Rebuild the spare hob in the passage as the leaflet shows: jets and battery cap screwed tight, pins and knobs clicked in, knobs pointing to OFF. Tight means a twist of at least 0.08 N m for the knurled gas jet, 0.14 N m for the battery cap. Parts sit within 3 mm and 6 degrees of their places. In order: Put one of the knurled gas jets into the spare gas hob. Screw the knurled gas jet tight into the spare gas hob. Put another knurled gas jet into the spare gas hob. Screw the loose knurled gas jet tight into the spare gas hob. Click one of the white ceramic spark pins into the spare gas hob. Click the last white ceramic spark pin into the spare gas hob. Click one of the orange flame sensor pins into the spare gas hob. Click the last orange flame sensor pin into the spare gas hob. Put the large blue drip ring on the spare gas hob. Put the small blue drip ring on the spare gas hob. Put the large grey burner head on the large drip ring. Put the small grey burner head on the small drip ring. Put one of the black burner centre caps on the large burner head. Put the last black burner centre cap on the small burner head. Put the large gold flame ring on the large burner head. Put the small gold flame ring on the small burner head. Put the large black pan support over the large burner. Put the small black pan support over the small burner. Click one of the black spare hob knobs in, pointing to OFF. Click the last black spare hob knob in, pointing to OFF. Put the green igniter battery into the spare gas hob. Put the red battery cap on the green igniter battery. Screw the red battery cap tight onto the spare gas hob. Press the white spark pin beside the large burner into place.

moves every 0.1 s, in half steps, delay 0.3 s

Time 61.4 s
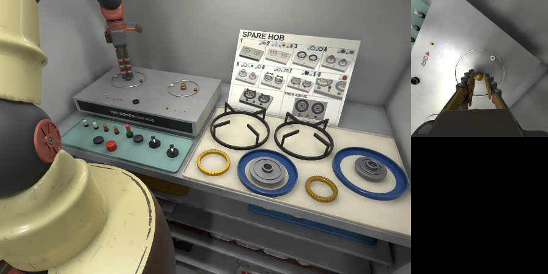C541 R417612490500600500451500587026e426492398

hold
hold
hold
hold
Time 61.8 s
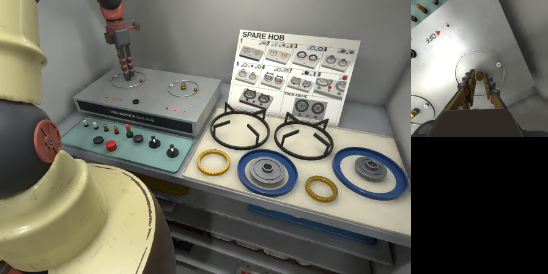C541 R417612491500600500434500575017e426492398

hold
hold
R502496496500546500500
R502496496500594500500
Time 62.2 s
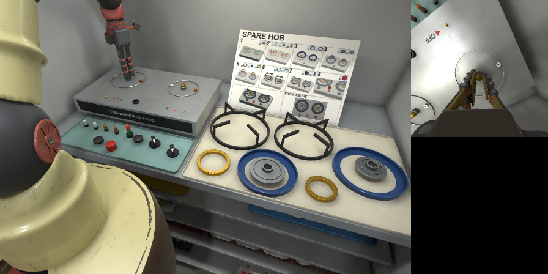C541 R417612491500600500434500575016e426492398

R502496496500614500500
R502496496499614498500
R502496496499614498500
R502496496497616500500
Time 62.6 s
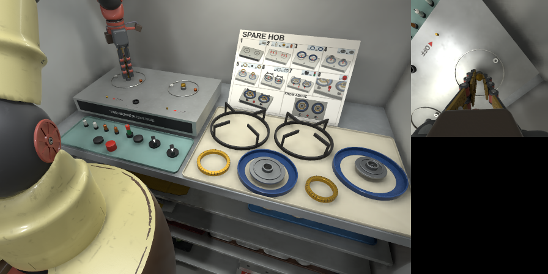C541 R417612490500600501472499596016e426492398

R502496496498616501500
R502496496500614500500
R500496497500614500500
R500496497498616501500
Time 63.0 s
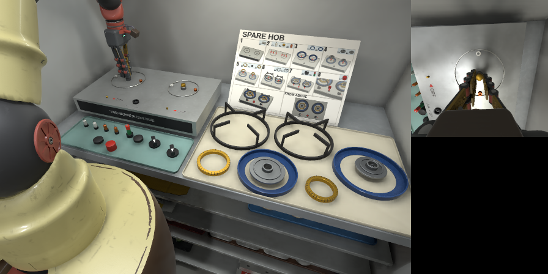C541 R417612490500600500543500590016e426492398

R500496497498616501500
R500496497500616500500
R500496497500614500500
R502496499500614500500
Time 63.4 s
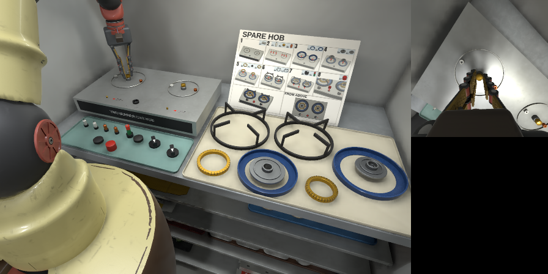C541 R417612490500600500598500517016e426492398

R502496499498616501500
R502496499500616500500
R502496499500614500500
R502496499500614500500
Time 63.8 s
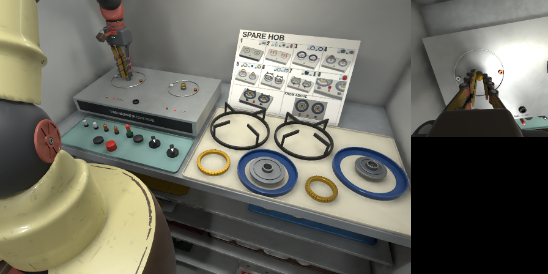C541 R417612490500600500579500438016e426492398

R502496499500616500500
R502496499499610498500
R502496499499584498500
R503496498500556500500
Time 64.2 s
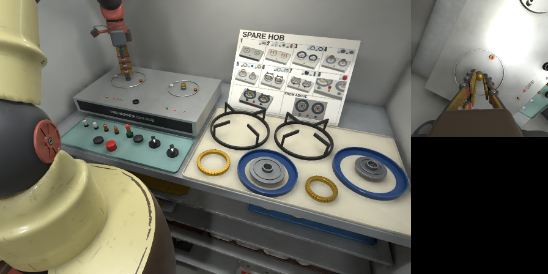C541 R417612490500600500506500400016e426492398

R503496498502540499500
R503496498502538499500
R503496498500538500500
R503496498500542500500
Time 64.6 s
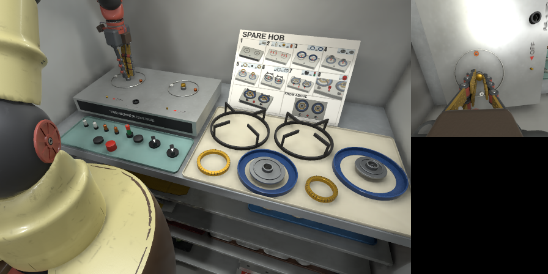C541 R417612490500600500456500410016e426492398

R503496498500568500500
R503496498500590500510
R503496498499566498500
hold
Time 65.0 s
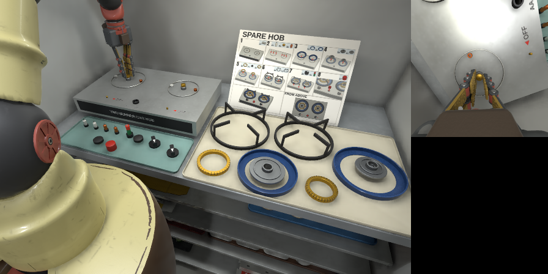C541 R417612490500600500427500431016e426492398

hold
hold
hold
hold
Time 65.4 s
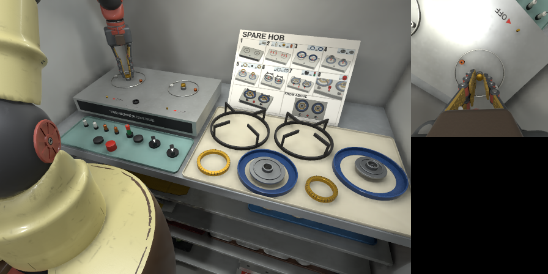C541 R417612490500600500407500463022e426492398

hold
R500496497503454500500
R500496497503408500500
R500496497501386502500
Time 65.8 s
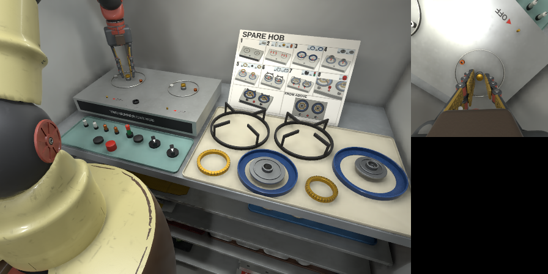C541 R417612490500600500407500463026e426492398

R503496498500384500500
R503498498500384500500
R500496497501386502500
R500496497501386502500
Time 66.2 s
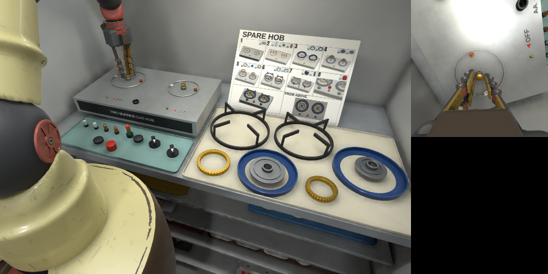C541 R417612490500600500457500410026e426492398

R502494496501386502500
R502496496500386500500
R503496498502384499500
R502496499503384500500
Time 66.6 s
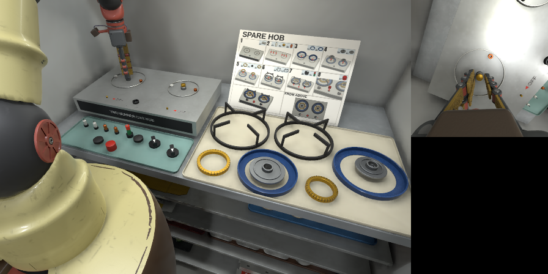C541 R417612490500600500529500404026e426492398

R500496497501386502500
R502496496500386500500
R502498496500384500500
R500496497501384502500
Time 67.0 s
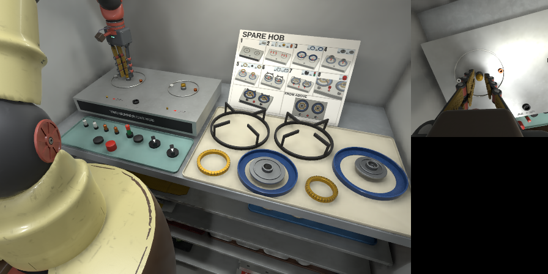C541 R417612490500600500595500467026e426492398

R500496497501386502500
R502496499502386499500
R502496499502386499500
R500496497501386502500
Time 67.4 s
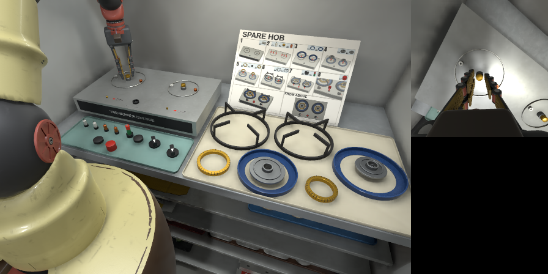C541 R417612490500600500592500540026e426492398

R502496496501384502500
R502496496500384500500
R502496496500386500500
R500496497501386502500
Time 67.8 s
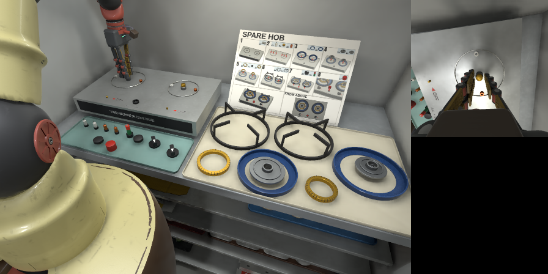C541 R417612490500600500522500598026e426492398

R500496497501392502481
R502496496503432500500
R502496496502474499500
R503496498500496500500
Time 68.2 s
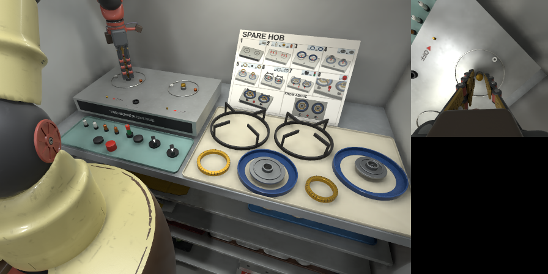C541 R417612490500600500451500587026e426492398

R502496499
hold
hold
hold
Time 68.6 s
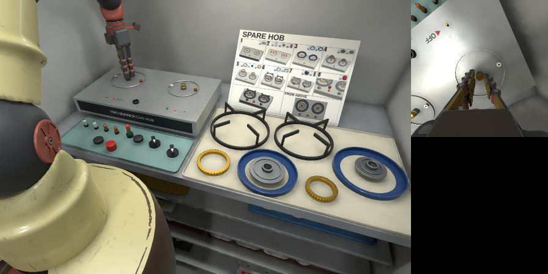C541 R417612490500600500434500575020e426492398

hold
hold
hold
hold
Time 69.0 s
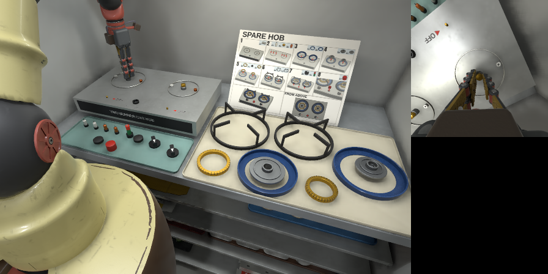C541 R417612491500600500434500575016e426492398

R502496496500546500500
R502496496500590500500
R502496496500610500500
R500496497500610500500
R500496497499610498500
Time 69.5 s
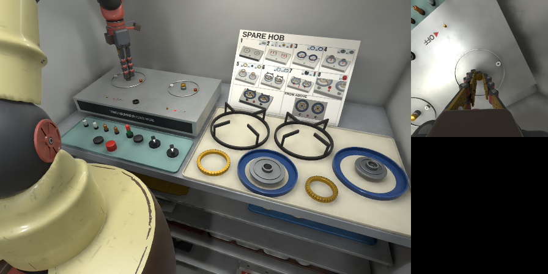C541 R417612491500600500444500583016e426492398

R500496497497610500500
R500496497500612500500
R500496497500612500500
R500496497500612500500
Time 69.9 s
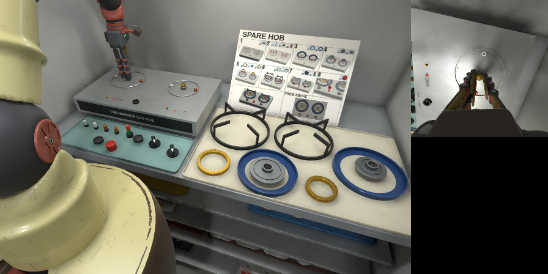C541 R417612490500600500520500598016e426492398

R502496499500610500500
R502496499500610500500
R502496499500612500500
R502496499500612500500
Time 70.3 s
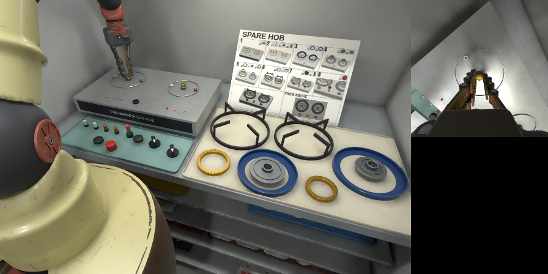C541 R417613490500600500585500552016e426492398

R502496499500610500500
R502496499500610500500
R502496499499608498500
R502496499499588498500
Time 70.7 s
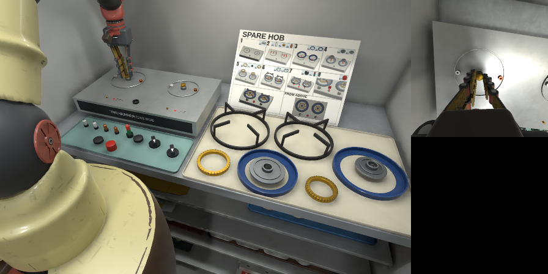C541 R417613490500600500593500464016e426492398

R502496499500568500500
R503496498502556499500
R503496498502552499500
R500496497500490500500
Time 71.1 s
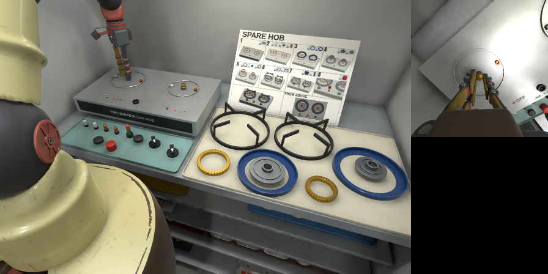C541 R417613490500600500553500415016e426492398

hold
hold
hold
hold
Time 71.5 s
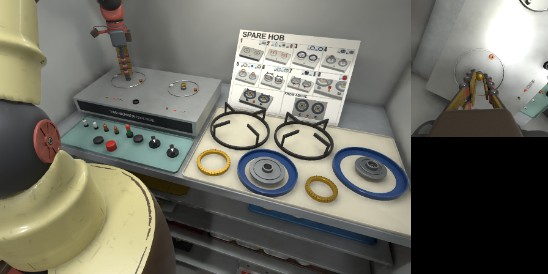C541 R417613490500600500532500405016e426492398

R500496497501510502500
R500496497500520500500
R500496497500526500500
R500496497500528500500
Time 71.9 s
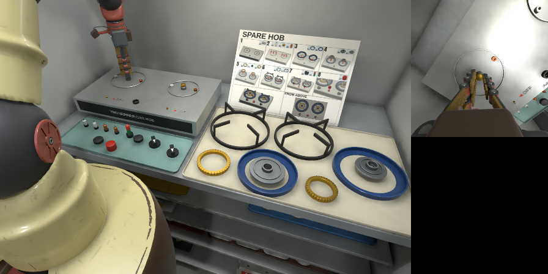C541 R417613490500600500538500407016e426492398

R500496497501530502500
R502496496500528500500
R500496497500518500500
hold
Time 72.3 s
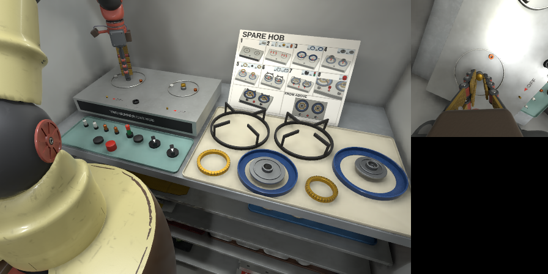C541 R417613490500600500521500402016e426492398

hold
R500496497500502500513
hold
hold
R500496497501500502500
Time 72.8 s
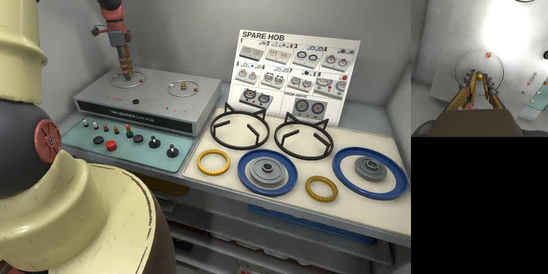C541 R417613490500600500511500401016e426492398

hold
hold
hold
hold
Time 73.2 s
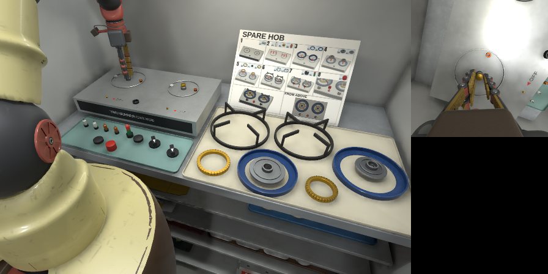C541 R417613490500600500510500401024e426492398

R502482496
R500468493500498500495
R491458477500490500500
R477462452500480500500
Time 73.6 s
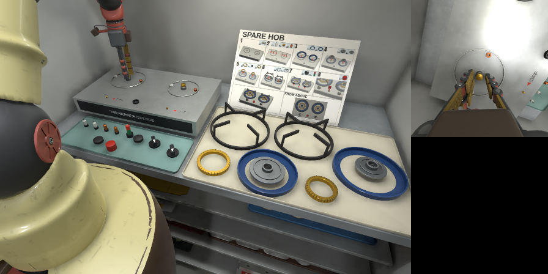C541 R417612490499600500510500401029e426492398

R462476424500466500500
R448492399500454500500
R442504387500448500500
R441508385500448500500
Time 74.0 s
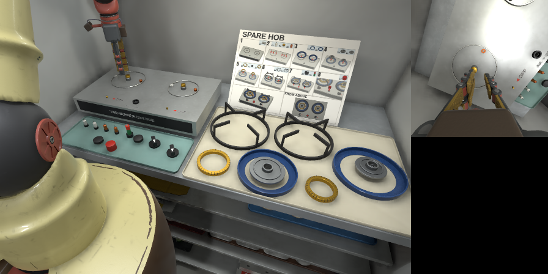C541 R412605481499600501525501403024e424482390

R441512385497446500500
R441514385497446500500
R444522390498450501500
R450530398498454501500
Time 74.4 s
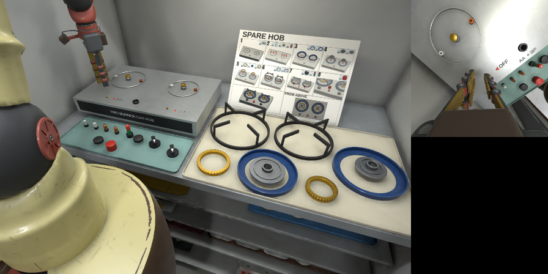C541 R401607461500600501555501417024e420474380

R463544426498466501500
R477554455498480501500
R488548474498488501500
R494528485
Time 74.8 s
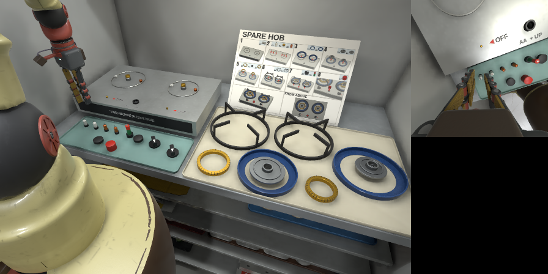C541 R389613439500600501581501441024e414468370

R499508491500498500500
R501500494
hold
hold
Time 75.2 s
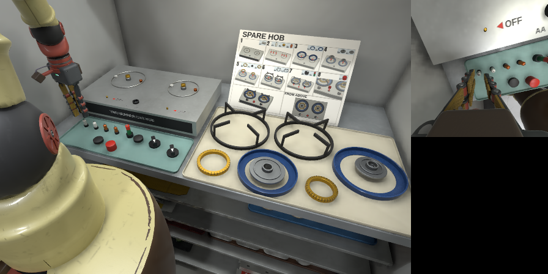C541 R387622434500600500585500448024e410472371

hold
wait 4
R499508498
R496522498
R498534497
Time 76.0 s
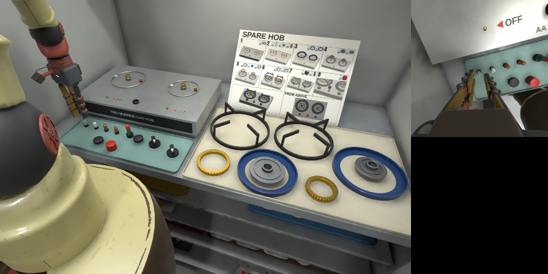C541 R387622434500600500585500448024e410472371

R499534498501500502476
R500524497
R503512498
R503502498500500500500
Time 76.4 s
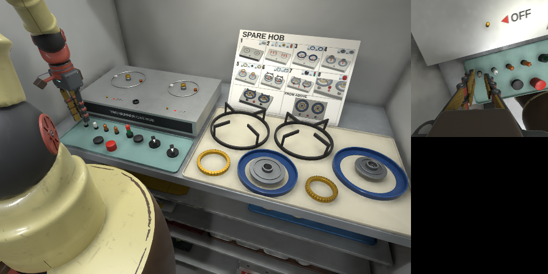C541 R386628434500600500585500448024e409475373

hold
hold
R500498497
hold
